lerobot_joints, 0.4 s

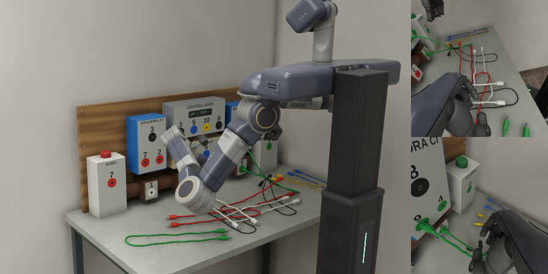R joints 46 77 -90 109 45 -105 146, 495 -222 215, 34 21 -92, 17 -97 -16, 12, tips 17 27 106, 17 67 108, 6 43 74, -10 40 66, -21 39 59. L joints 72 42 -80 103 86 -100 -40, 319 171 149, -39 -6 -92, -21 98 2, 14, tips 17 -26 106, 17 -67 108, 6 -44 74, -10 -40 67, -22 -39 60. Torso joints 643. Base. Camera -927 1211 769, 76 -60 -26, -62 -78 1
{"right_j1.pos": 45.6, "right_j2.pos": 76.7, "right_j3.pos": -90.5, "right_j4.pos": 108.8, "right_j5.pos": 44.7, "right_j6.pos": -104.6, "right_j7.pos": 146.5, "right_grip.pos": 13, "right_thumb_x.pos": 17.0, "right_thumb_y.pos": 27.4, "right_thumb_z.pos": 106.5, "right_index_x.pos": 17.3, "right_index_y.pos": 66.7, "right_index_z.pos": 107.6, "right_middle_x.pos": 6.4, "right_middle_y.pos": 43.0, "right_middle_z.pos": 74.3, "right_ring_x.pos": -9.8, "right_ring_y.pos": 40.2, "right_ring_z.pos": 65.8, "right_little_x.pos": -21.2, "right_little_y.pos": 38.9, "right_little_z.pos": 59.3, "left_j1.pos": 71.7, "left_j2.pos": 42.2, "left_j3.pos": -79.6, "left_j4.pos": 102.6, "left_j5.pos": 85.8, "left_j6.pos": -100.0, "left_j7.pos": -40.5, "left_grip.pos": 15, "left_thumb_x.pos": 17.2, "left_thumb_y.pos": -26.0, "left_thumb_z.pos": 106.0, "left_index_x.pos": 17.2, "left_index_y.pos": -66.9, "left_index_z.pos": 107.6, "left_middle_x.pos": 6.5, "left_middle_y.pos": -43.8, "left_middle_z.pos": 74.3, "left_ring_x.pos": -10.2, "left_ring_y.pos": -39.9, "left_ring_z.pos": 66.5, "left_little_x.pos": -21.6, "left_little_y.pos": -38.9, "left_little_z.pos": 59.8, "t1.pos": 643.0, "forward.pos": 0.0, "left.pos": 0.0, "turn_left.pos": 0.0}

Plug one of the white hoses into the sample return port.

{"right_j1.pos": 45.6, "right_j2.pos": 76.7, "right_j3.pos": -90.5, "right_j4.pos": 108.8, "right_j5.pos": 44.7, "right_j6.pos": -104.6, "right_j7.pos": 146.5, "right_grip.pos": 13, "right_thumb_x.pos": 17.1, "right_thumb_y.pos": 27.1, "right_thumb_z.pos": 105.8, "right_index_x.pos": 17.2, "right_index_y.pos": 66.0, "right_index_z.pos": 107.5, "right_middle_x.pos": 6.4, "right_middle_y.pos": 43.1, "right_middle_z.pos": 74.1, "right_ring_x.pos": -9.8, "right_ring_y.pos": 40.1, "right_ring_z.pos": 65.9, "right_little_x.pos": -20.9, "right_little_y.pos": 38.9, "right_little_z.pos": 59.3, "left_j1.pos": 61.5, "left_j2.pos": 37.4, "left_j3.pos": -88.3, "left_j4.pos": 87.9, "left_j5.pos": 82.3, "left_j6.pos": -99.7, "left_j7.pos": -57.0, "left_grip.pos": 13, "left_thumb_x.pos": 17.4, "left_thumb_y.pos": -28.1, "left_thumb_z.pos": 105.7, "left_index_x.pos": 17.8, "left_index_y.pos": -66.8, "left_index_z.pos": 108.0, "left_middle_x.pos": 6.0, "left_middle_y.pos": -43.8, "left_middle_z.pos": 74.1, "left_ring_x.pos": -10.2, "left_ring_y.pos": -39.8, "left_ring_z.pos": 66.0, "left_little_x.pos": -20.8, "left_little_y.pos": -38.9, "left_little_z.pos": 59.7, "t1.pos": 643.0, "forward.pos": 0.2, "left.pos": 0.0, "turn_left.pos": 0.0}
